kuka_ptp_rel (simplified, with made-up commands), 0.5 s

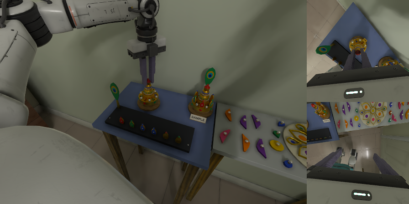R joints 155 25 -126 81 -35 102 -138, 404 -174 362, 0 0 -100, 0 -100 0, 128. L joints 114 56 -109 86 -77 92 -82, 498 368 113, 0 0 -100, 94 -33 0, 22. Torso joints 215. Base. Head 38 43. Camera 135 52 437, 58 46 -68, 62 -78 0

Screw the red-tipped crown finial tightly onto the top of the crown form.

R: PTP_REL {A1 -0.01, A2 -0.02, A3 0.00, A4 -0.06, A5 0.00, A6 0.03, A7 -0.03}
L: PTP_REL {A1 -1.80, A2 0.26, A3 2.71, A4 0.20, A5 -1.48, A6 1.12, A7 -56.27}
L: GRIP(15.6)
